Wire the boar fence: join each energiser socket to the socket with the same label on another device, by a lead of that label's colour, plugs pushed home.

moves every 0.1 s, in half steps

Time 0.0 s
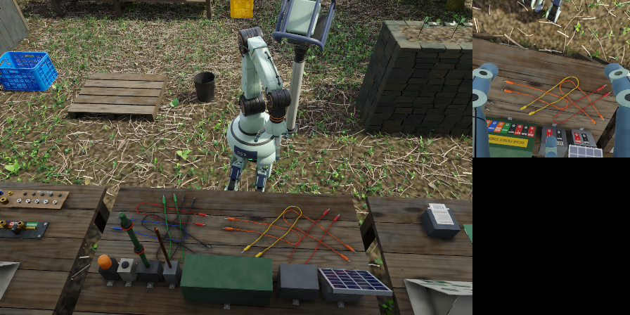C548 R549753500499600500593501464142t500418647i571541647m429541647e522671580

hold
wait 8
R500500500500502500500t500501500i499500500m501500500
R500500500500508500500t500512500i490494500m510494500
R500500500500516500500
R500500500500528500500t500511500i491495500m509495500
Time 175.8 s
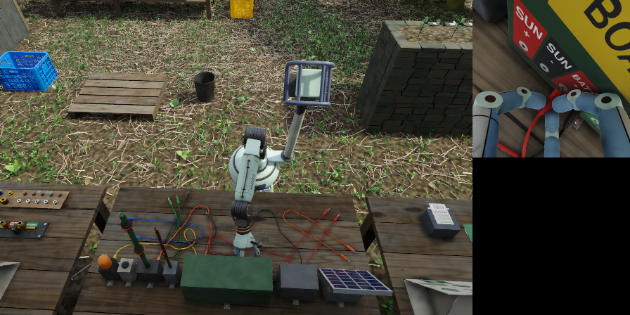C548 R519835396509580441404493475012t500483632i509506631m488508632e528757514

Rt500499500i511505503m495501500
Ri510505503m496501501
R500498497497498500500i509505503
R500500503492498500500i509505503m498501502
R500502508485496502500i509504503
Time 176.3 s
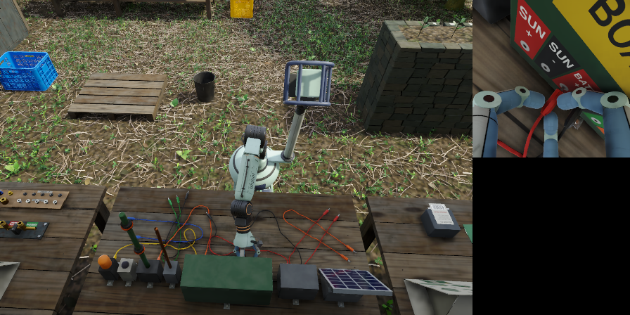C548 R520835396510578438404491474020t500482632i515509632m484509632e528756516

R502502513479496502500t500501500
R502504515478496504500
R501504517478498504500i496498499
R499506516479498502500i494497498
R499506516479498502500i494497498m500500501
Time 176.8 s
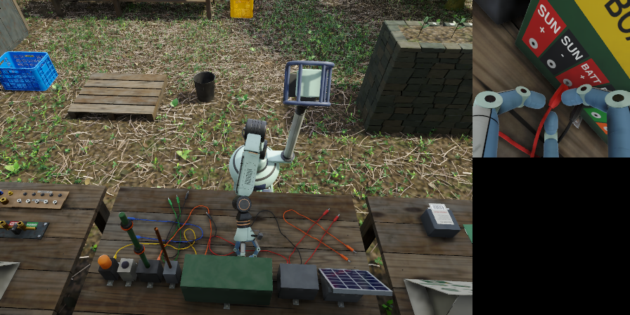C548 R520835400511563423405484474022t500483632i518511634m484509633e529752522

R498504511483498503500t500504500i494497499m505498500
R499500507490498502500i495497499
Rt500504500i496497500m506497499
Rt500504500i496497500m505497499
R500500497t500504500i496498500m505497499
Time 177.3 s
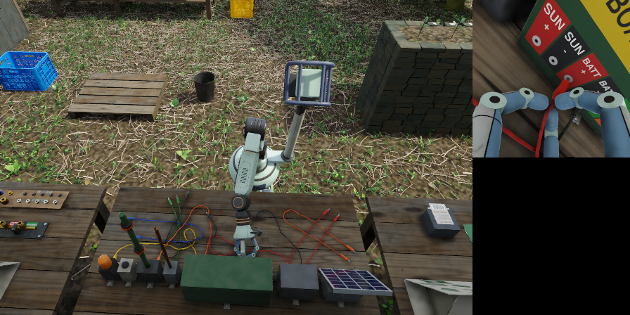C548 R520835401511557418405481474009t500488632i512506633m489506633e529751523

R498500496t500504500i495498500m505497500
Rt500504500i498499500m505498500
R501500496t500505500i501500500m505498500
R501500490t500505500i502501500m501500499
R498498485t500504497i494497496m506496495
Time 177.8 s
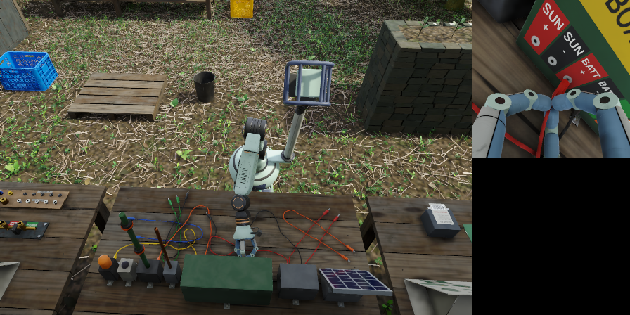C548 R520835401511557419405481474003t500492633i509505633m492505634e529751522

R498498479t500508493i487493491m513492489
R499500475t500512490i482490486m518488484
R499500472
R499502472m517490487
R498504476
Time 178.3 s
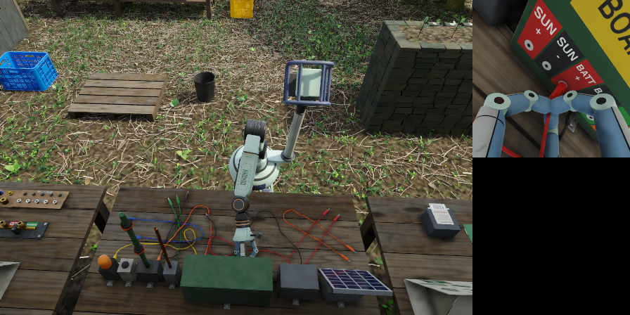C548 R520835398511557419405481474000t500493630i505503630m494504631e528753520

R498504476
hold
Rm517491487
hold
R499504477t500512494i487493490m516492488
R499504486t500505497i494497495m509496494
R500504492t500496501i504503501m498502500
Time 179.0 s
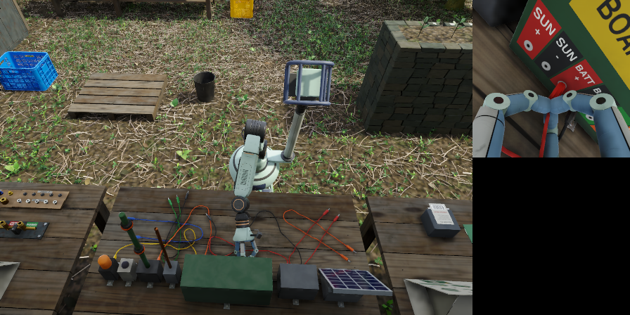C548 R520834398511557418405481474000t500492630i505502630m494503631e528752520

R500502494t500492503i509506503m493505502
R499500499t500489503i511508503m490507502
R499494501t500490503i510506503m490508503
R499488507t500491501i508505501m488508502
R501482514t500496500i505502500m490507501
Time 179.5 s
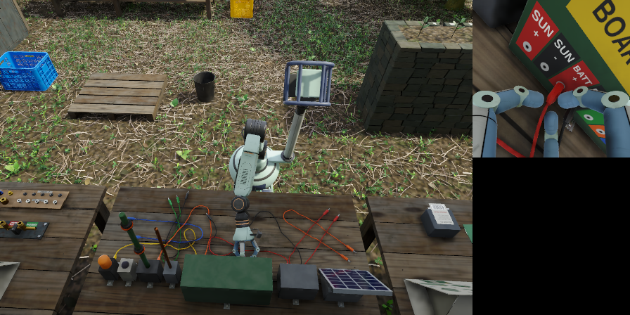C548 R519833398511557418405481474023t500480633i516510633m483510632e529752522

R508480518501496501500m492505501
R518476519503492503500
R533474520507486504500
R555472520509480505500m503498500
R574474520510476507500m505497499
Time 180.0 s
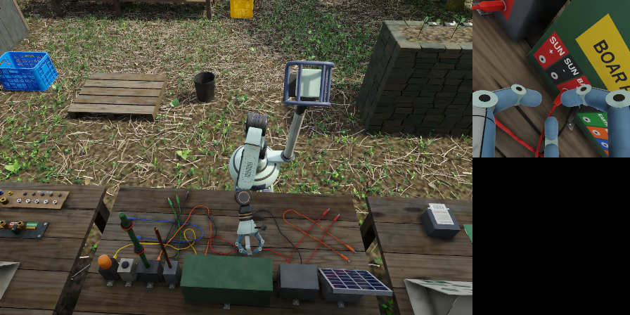C548 R527827404517561422409480464032t500478633i519511632m476514633e531748528

R593476518512472508500
R607482514513470509500
R617486512513472509500
R618492511510474510500
R616494507509474508500
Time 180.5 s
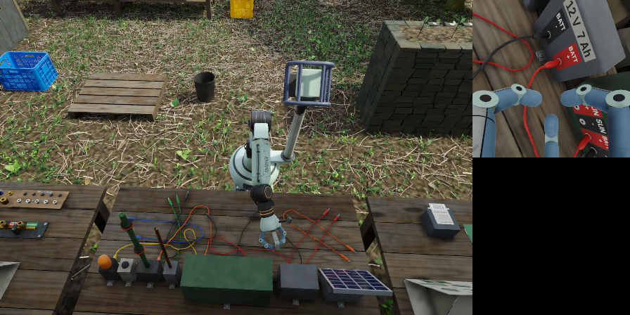C548 R556822409529570435423477441028t500478633i519511632m480512632e535746531

R619500504509474508500
R619504504509476508500
R619508504507476510500
R619512501507474510500
R619518498507474510500
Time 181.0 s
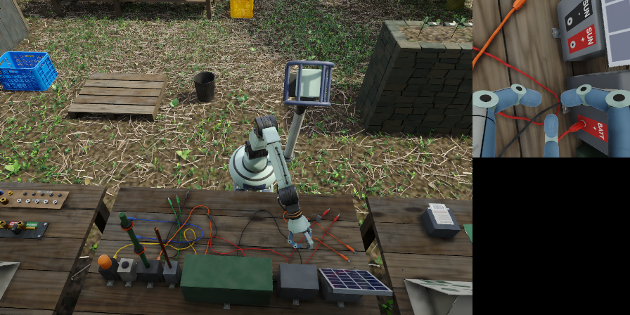C548 R588823411536578448441475423028t500478633i519511632m481511632e541750524

R617522497506474511500
R612526494506472511500
R599532493506472511500
R585536491503474511500
R566536490502480507500
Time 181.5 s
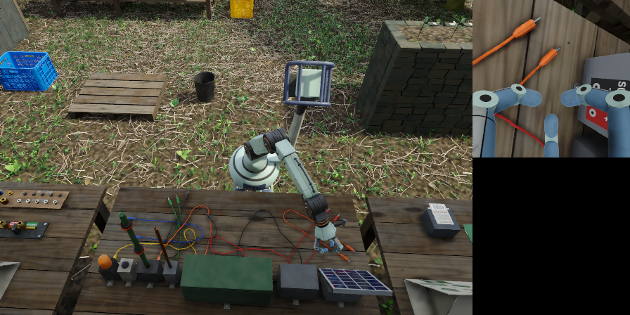C548 R617831411537584461465474410028t500478633i519511632m481511632e554761511

R546534491502488504500
R525526491500494503500
R514518494
hold
hold
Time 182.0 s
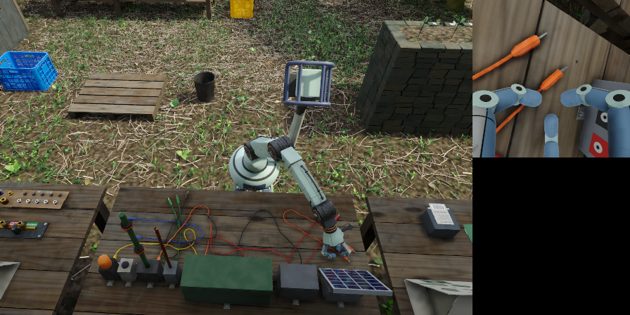C548 R624838410537586464471474408028t500478633i519511632m481511632e559767506

hold
hold
R510500498500498500500i499500500
R524502498500496500500t500502498i496498498m503498498
R531508496501494499500t500504500i496498500m504498500
R530512495503494500500t500501499i498499499m502498499
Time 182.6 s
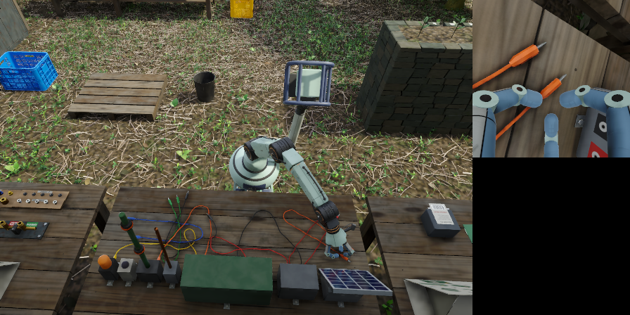C548 R628838409538586465474474407024t500480632i517510632m482510631e561769505

R520516494t500502501i499499501m502499501
R510518498500498500500t500501499i498499499m502499499
R503516500t500502501i499500501m501499501
R500516500t500501499i497499499m502499499
R500514500t500504501i497498501m503498501
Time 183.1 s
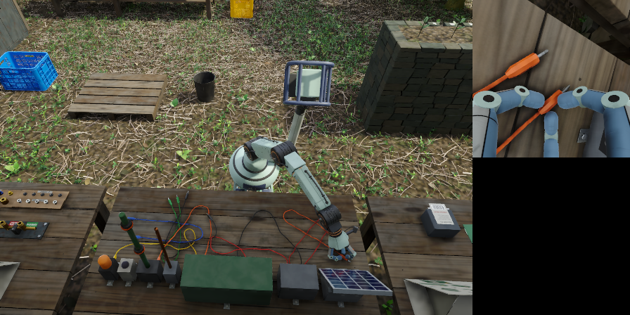C548 R631842409539586467476475406019t500482632i515509632m485509632e563772503

R500514500t500504501i496498501m504498501
R500514497t500504501i497498501
R500516497t500504500i501500500
Rt500501499i498499499m502499499
Rt500502498i495498497m504497497
Ri494497497
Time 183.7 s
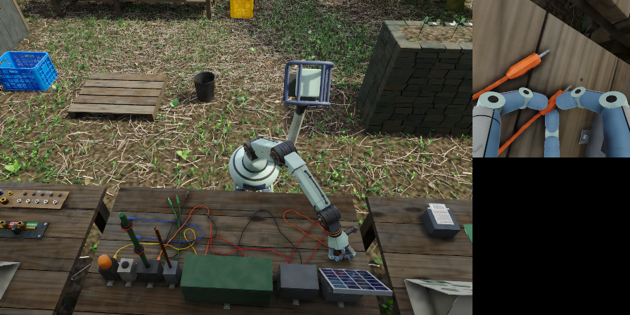C548 R631843409539586466475475406013t500486632i513508632m488508632e562772503

R500514497i495497498
R500506497i497498500
R500496497
R500484500i500500501m503497497
R500474500t500503498
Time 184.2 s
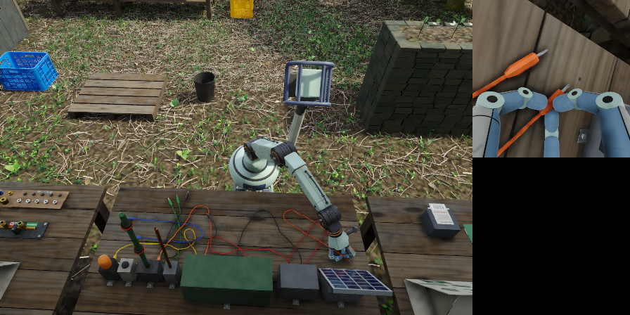C548 R631841409539586467476475406010t500486632i510505630m489507632e562772503

R500468500t500504498i499500500m505495496
R500464500i498499500
R500466500
R500472500t500504498
R500484500
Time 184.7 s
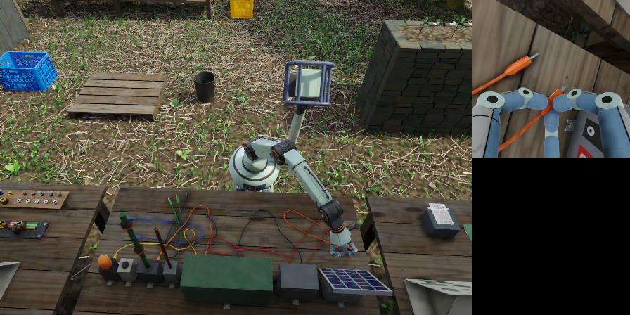C548 R631833409539586467476475406010t500486632i509505631m489507632e562771504

hold
hold
hold
R482486505500504500500t500505497m506493495
R459470512499510499500m506493494
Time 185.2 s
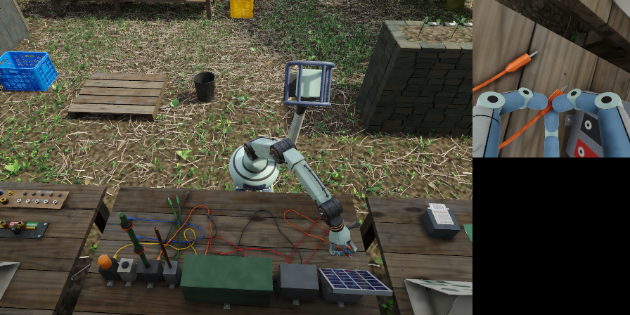C548 R628830409538586466473474407009t500486632i509505631m488507632e561769505

R430464520497522497500t500506496
R408470523499532499500
R391474527499538499500i498499499m507493493
R381480529499538499500t500507496i497498499m508492493
R377484530497536500500t500508495i496498498m509491492
